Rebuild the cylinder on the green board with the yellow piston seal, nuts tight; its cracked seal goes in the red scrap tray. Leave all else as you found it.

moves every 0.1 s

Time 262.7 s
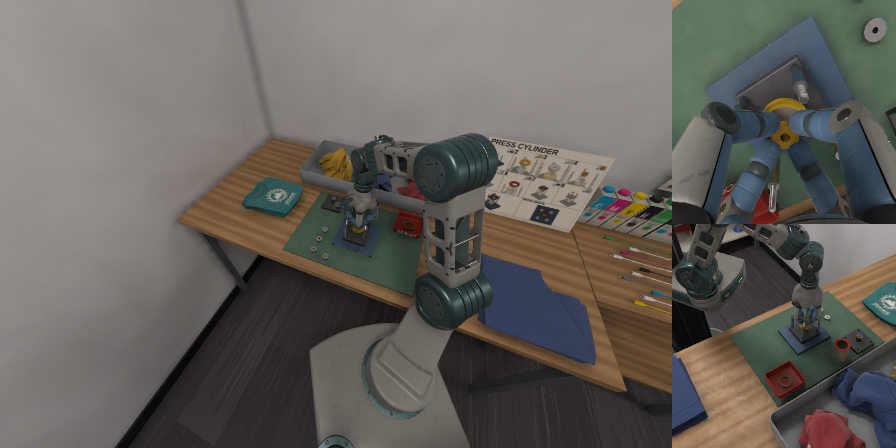C550 R520651385500600500524500597018t500482658i520500658m500519657r483500658e547551328

R499500499500547500500t500510495i483499491m500485492r518499491
R499500500500537500500t500512494i481499490m500483491r519499489e501501499
R500500500500518500500i480499490m500482491r520499489
R500500500i480499490r520499489
Rt500510495i483499491m500485492r517499491
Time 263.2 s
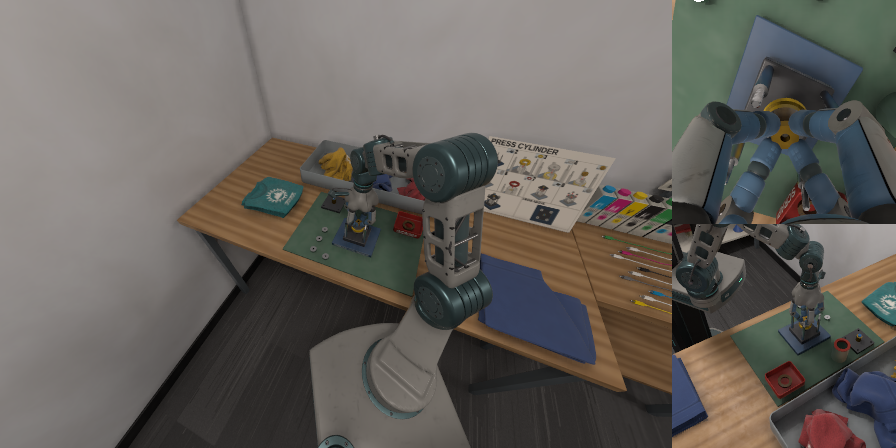C550 R520651385500600500568500573017t500482657i519500657m500519657r483500658e547551328

Rt500508496i486499493m500488494r515499492
Rt500506497i489499495m500491496r511499495
Rt500502499i496500498m500497498r504500498
Rt500499500i501500500m500501500r499500500
Rt500497500i503500500m500503500r497500500
Rt500495500i505500500m500505500r495500500
Rt500493500i507500500m500507500r491500499
Rt500495500i504500500m500504500r493500499
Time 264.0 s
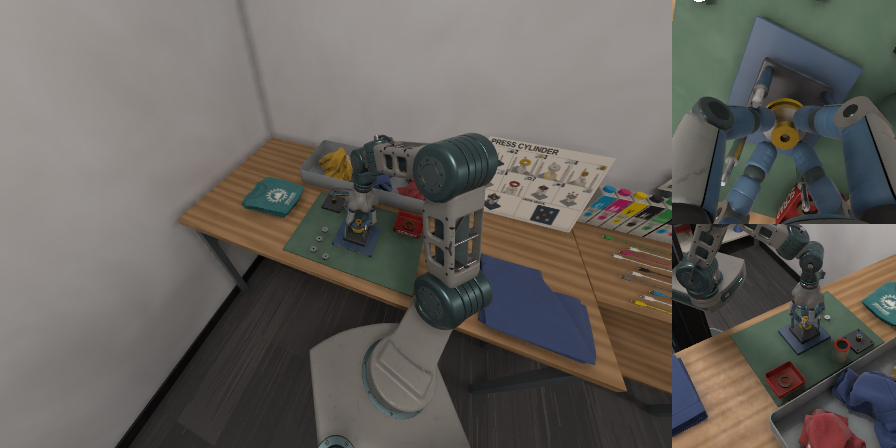C550 R520651385500600500568500574031t500475658i526500658m500525657r476500658e547551328

Rt500498500r496500499
R500499500
R500494500i499500500r501500500
R500489500
R500488499
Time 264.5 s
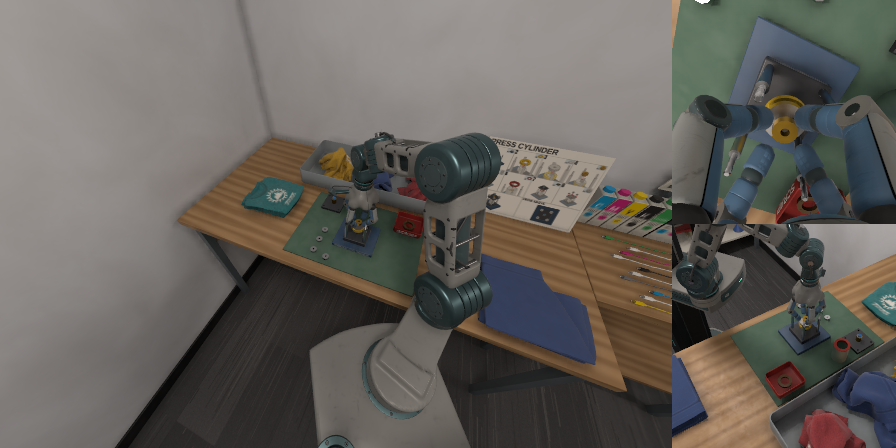C550 R520648385500600500568500574033t500474658i526500658m500526657r474500657e547551327

R500489500
R500494500
R500498500
hold
hold
R500500500500479500500t500512500i487500500m500488500r512500500
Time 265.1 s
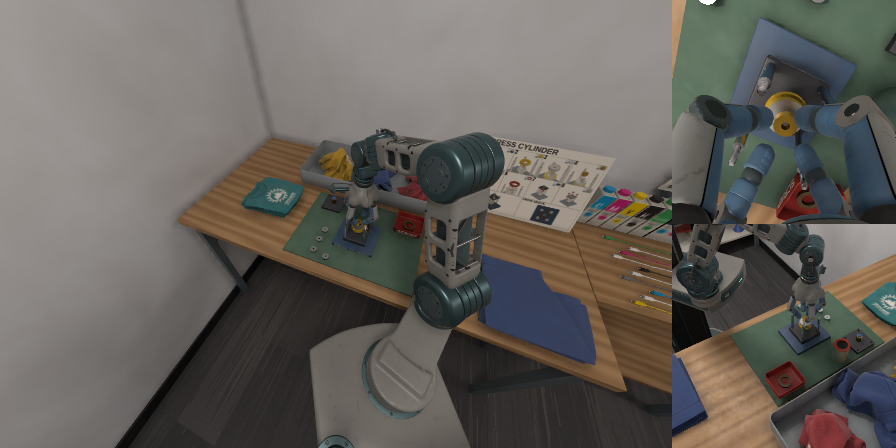C550 R520646385500600500565500576032t500474658i526500658m500526657r474500657e548550326

R500500500500458500500
R500500500500449500500t500511500m500489500r511500500
R500500500500449500500t500504498i493500497m500494497r506500497
R500500500500449500500t500502500i498500500m500497500r503500500
R500500500500448500500t500504498i493500497m500494497r506500497
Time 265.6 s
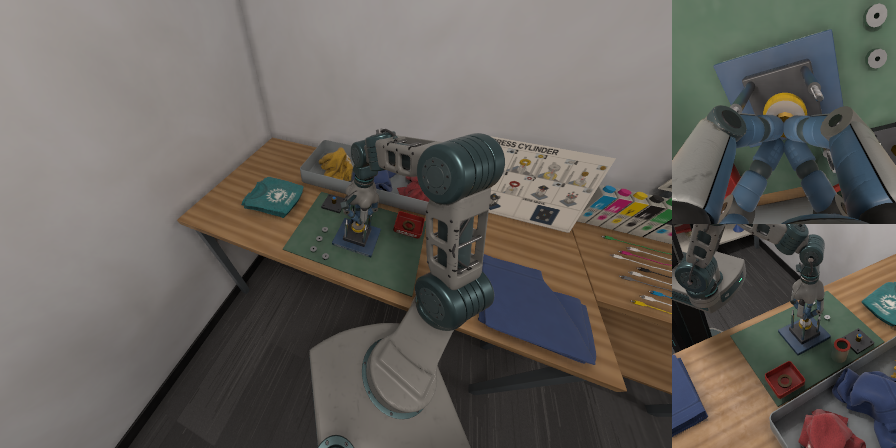C550 R520646385500600500488500599007t500487657i512500657m500513656r487500656e548550326

R500500500500448500500t500509496i487500493m500488494r512500494
R500500500500449500500t500499500i501500500m500501500r499500500
R500500500500449500500t500499501i502500501m500501501r499500501
R500500500500448500500
R500500500500448500500m500500501r500500501e503503499
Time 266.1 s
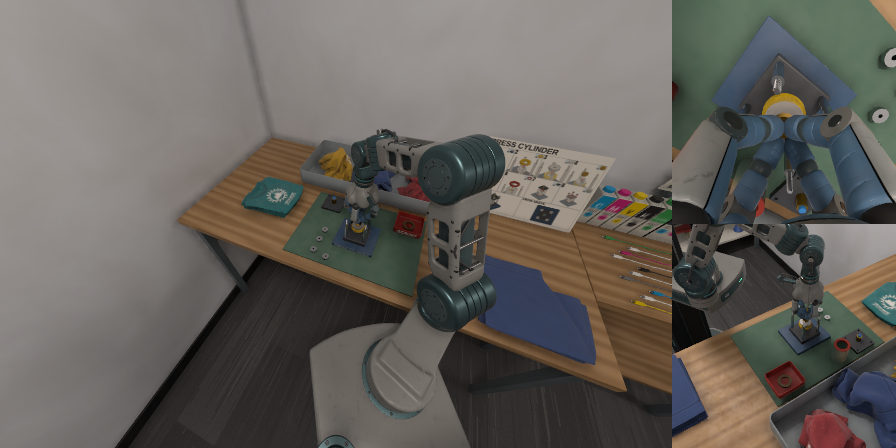C550 R520646385500600500408500538007t500487658i513500657m500513657r487500657e548551326

R500500500500449500500
R500500499500449500500
R499500500501448500500
R500500500501448500500
R501499500500449500500
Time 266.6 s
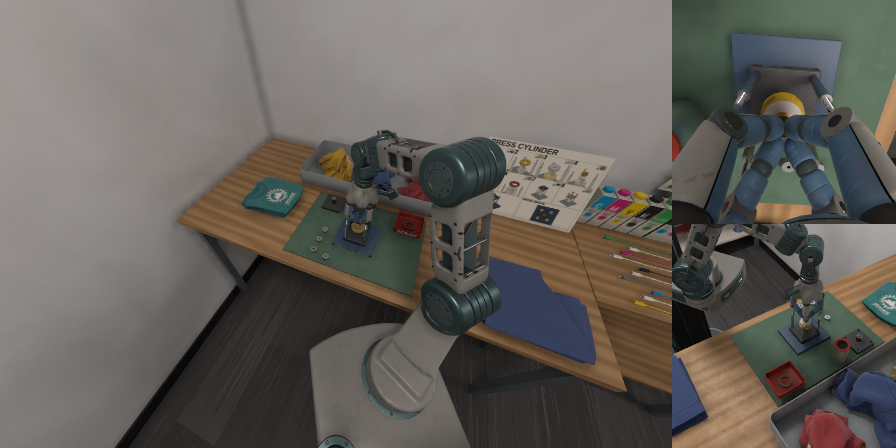C550 R520646385500600500415500447007t500487658i513500658m500513658r487500658e549552325

R500500500500449500500
R499500500500449500500
R500500500500448500500
R500500500501452500500
R500502500501470500500
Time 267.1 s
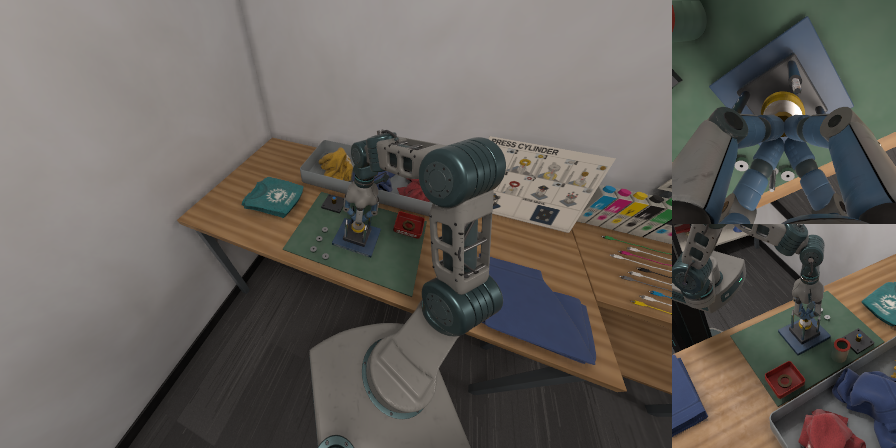C550 R520646385500600500483500401007t500487658i513500658m500513658r487500658e549552325

R500504500500489500500e501504501
R500505501e501505502
R500505501
R499505501
R499505500500504500500
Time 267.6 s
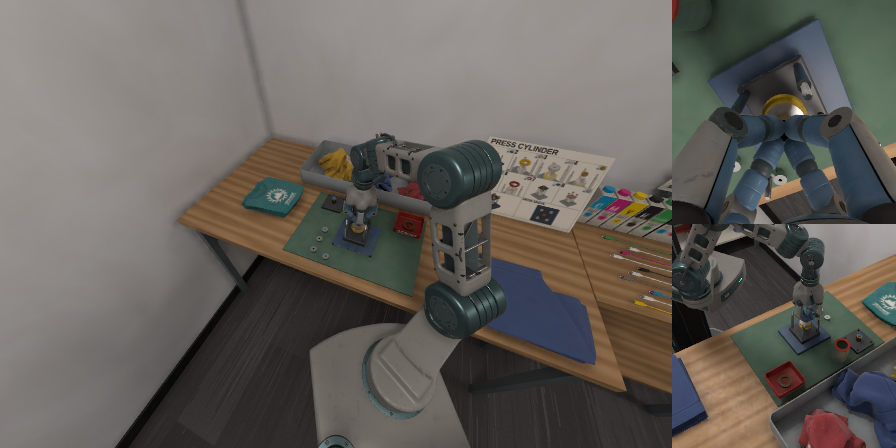C550 R519648385500600500492500400007t500487658i513500658m500513658r487500658e549554326

R500503500500521500500
R500503500500541500500
R500503500500551500500m500499500
R500503500500553500500
R500503500500554500500
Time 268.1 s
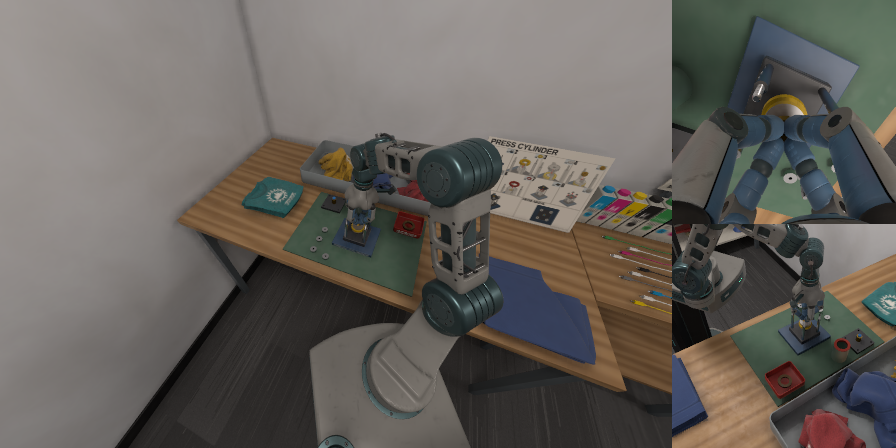C550 R519648386500600501424500434007t500487658i513500657m500513658r487500658e549553326

R500503500499554500500
R500503500499554500500
R500503500499553500500i499500500m500499499e500501501
R499503500500553500500
R499503500500553500500
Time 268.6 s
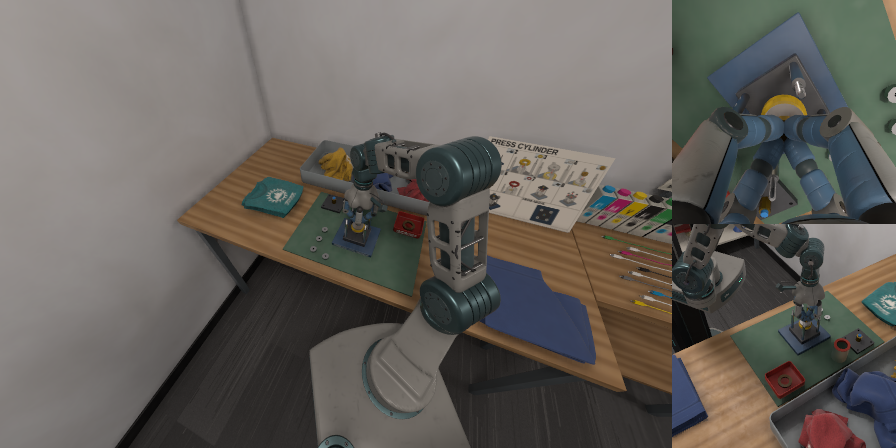C550 R519648386500600500403500526007t500487658i513500657m500513657r487500658e548552327

R499503500500554500500
R499503500500554500500t500501500m500499500
R499503500500553500500r501500499
R499503500500553500500e500502501
R499503500500553501500
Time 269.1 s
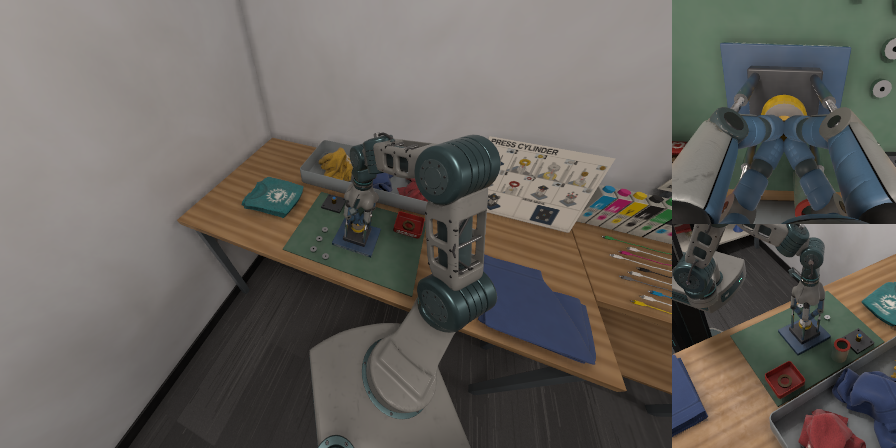C550 R520648385501600500467500594006t500487658i512500657m500513658r487500657e548552327

R500503500500553501500
R499503500500553501500r500500501
R499503501500554500500
R499503501500554500500
R499503501500553500500t500501499
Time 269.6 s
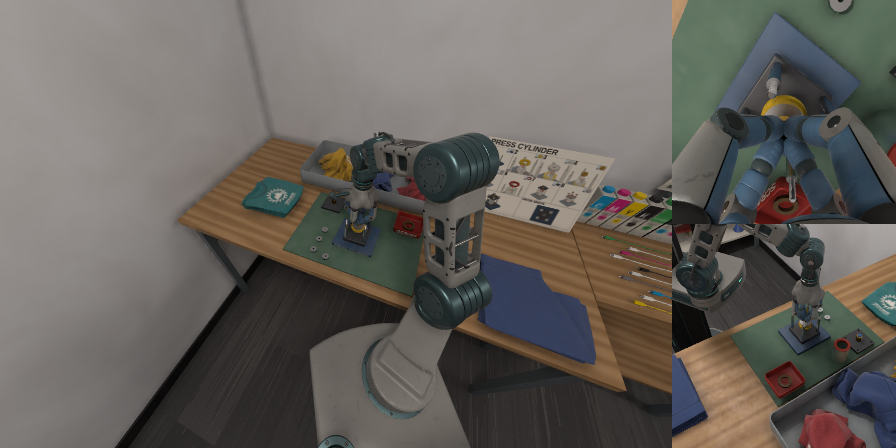C550 R520648385500600500560500580006t500488658i512500657m500513658r487500658e547551327

R499503500500553500500
R499503500500554500500r500500499
R499503500500554500500t500501500
R499503500500553500500t500500501i501500500e501501500
R500502500500553500500i501500500r501500500
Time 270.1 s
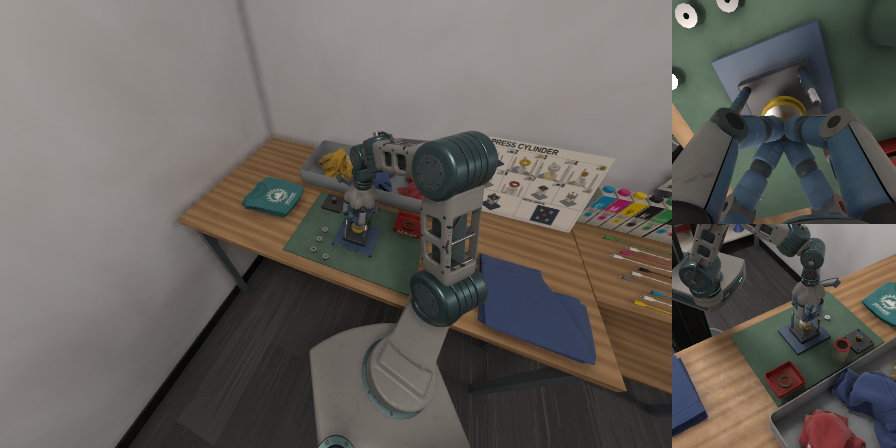C550 R519648385500600500600500496006t500488658i512500657m500513658r487500657e546550327

R500502500500550501500t500499500
R500503500500532500500r501500500
R500503500500512500500
hold
hold
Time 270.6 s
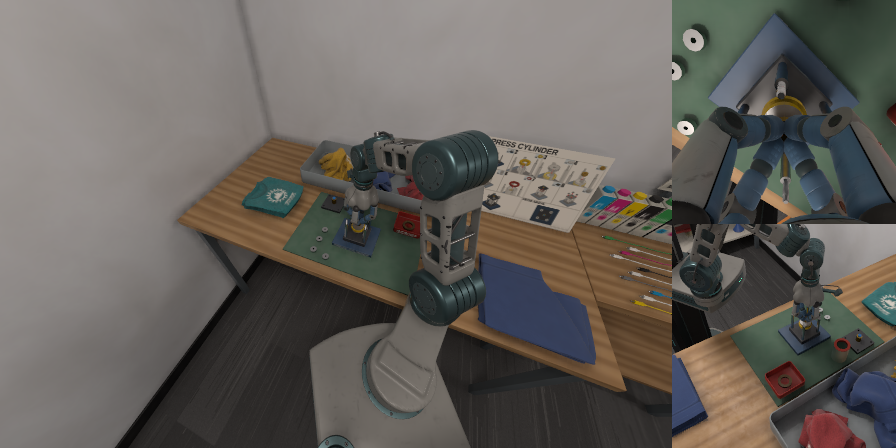C550 R519648386500600500591500459006t500487657i513500657m500513657r487500657e546550327

R499498500i499500500
R499494500500497500500
R500493500500479500500
R500497500500459500500
R500500500500449500500
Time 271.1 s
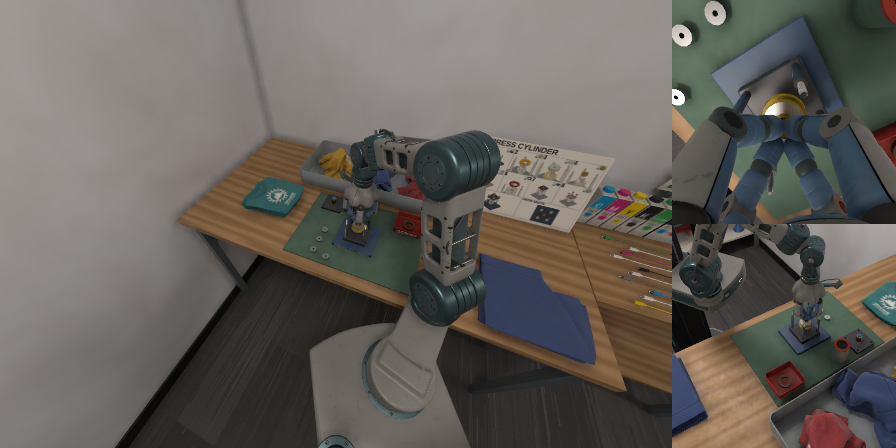C550 R519647385500600500600500498007t500487657i513500658m500513658r487500657e546550326

R500500500500448500500
R501500500500448500500
R500500500500447500500
R500500500500447500500
R500500500500447500500
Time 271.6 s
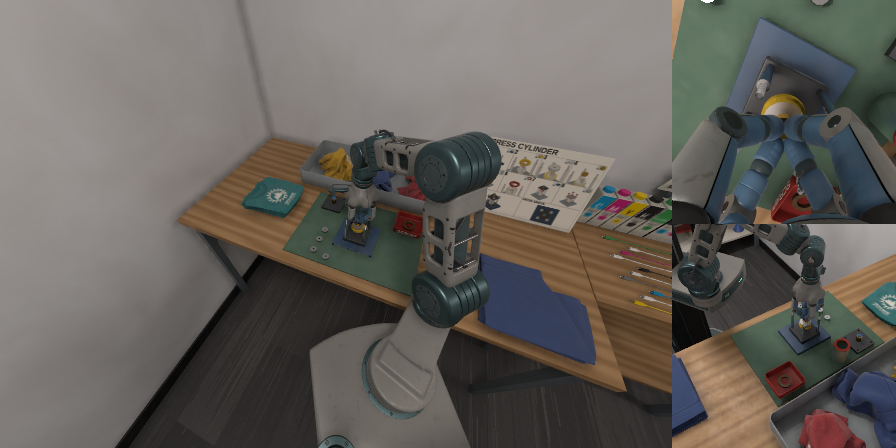C550 R519646385500600500558500582007t500487657i513500658m500513658r487500657e547550326

R500500500500448500500
R500500500500448500500e504504499
R500500500500447500500
R501500500500447500500
R499500500500448500500
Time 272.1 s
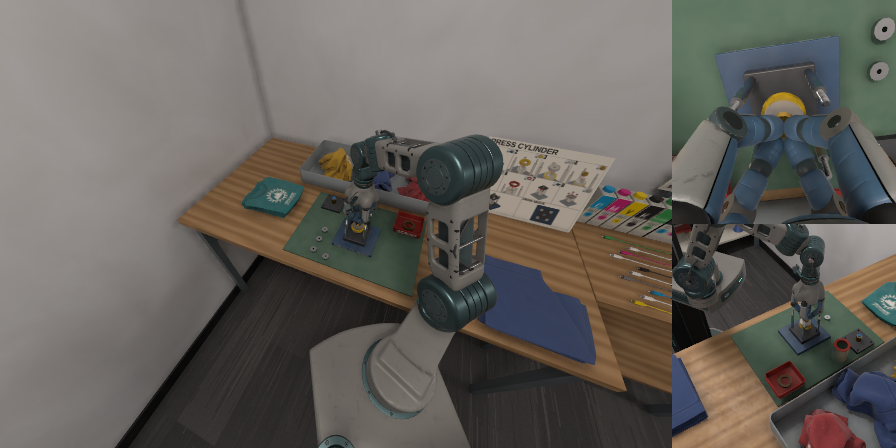C550 R519646385500600500465500594007t500487657i513500658m500513658r487500657e548551326

R499500500500448500500
R500500500500447500500
R500500500500447500500
R500500500500448500500
R500500500500448500500
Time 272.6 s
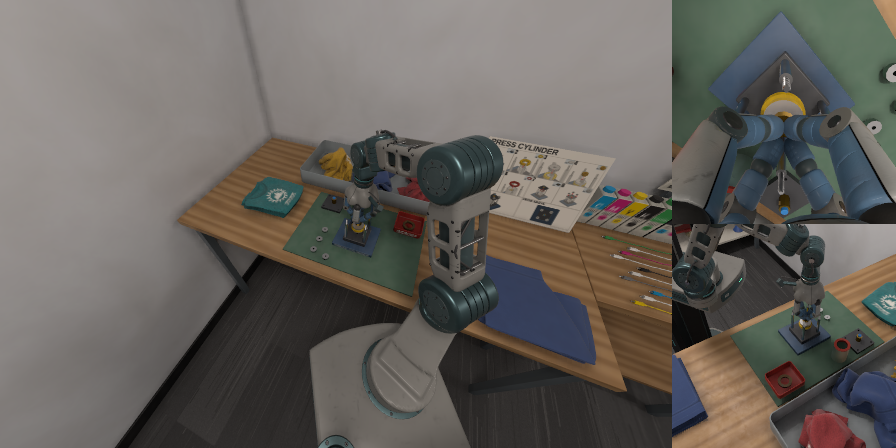C550 R519646385500600500406500533007t500487657i513500658m500513658r487500657e548552326

R500500500500447499500
R500500500500447499500
R500500500500448500500e503503498
R500500500500448500500
R501500499500447500500
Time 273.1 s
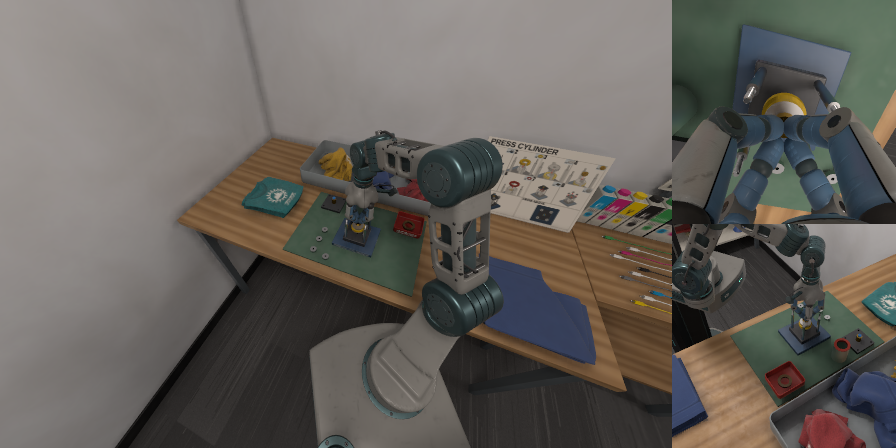C550 R519646385500600500426500433007t500487657i513500658m500513658r487500657e549553326

R499500500500447500500
R500500500500448500500
R501501500501451500500
R500505500501469501500
R500509500500492500500
